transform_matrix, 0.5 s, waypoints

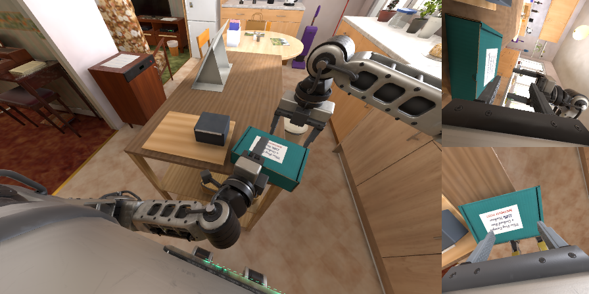R 461 -67 994, 0 0 -100, -22 -98 0, 88. L 372 5 1001, 97 -20 -12, 11 -2 99, 60. Base. Head 19 50. Camera 113 25 1307, 60 21 -77, 33 -95 0
right matrix: 0.975 -0.221 0.003 0.461 -0.221 -0.975 -0.001 -0.067 0.003 0.000 -1.000 0.994; gripper: 0.088
left matrix: 0.203 0.115 0.972 0.372 0.979 -0.023 -0.202 0.005 0.000 0.993 -0.117 1.001; gripper: 0.060
base: 0.000 0.000 0.000
head: 0.332 0.880

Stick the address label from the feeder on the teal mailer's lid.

right matrix: 0.975 -0.220 -0.002 0.441 -0.220 -0.975 -0.002 -0.154 -0.001 0.002 -1.000 1.022
left matrix: 0.203 0.115 0.973 0.372 0.979 -0.024 -0.201 0.005 0.000 0.993 -0.117 1.001
head: 0.333 0.880
